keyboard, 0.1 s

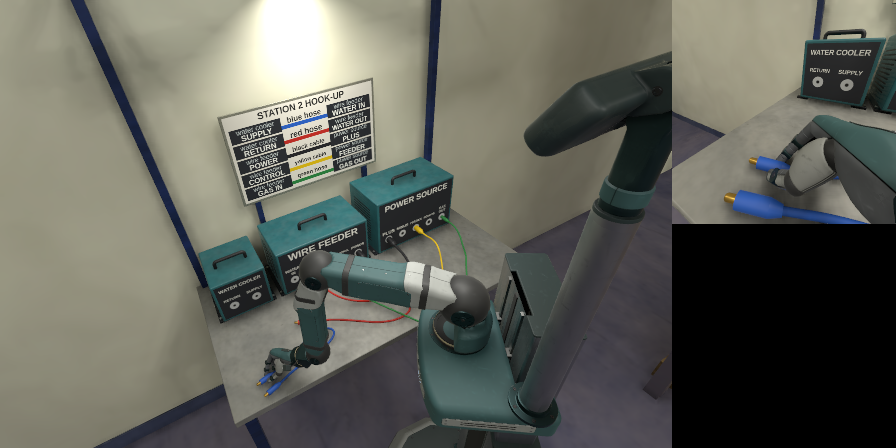R -339 1114 676, -55 77 -34, -57 -5 82, 3, tips 18 33 124, 16 59 125, 6 44 71. Base. Camera 1977, -6 59 80, 100 10 0

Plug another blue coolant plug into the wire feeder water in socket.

> d1 r9 x3 middle 0 0 -1
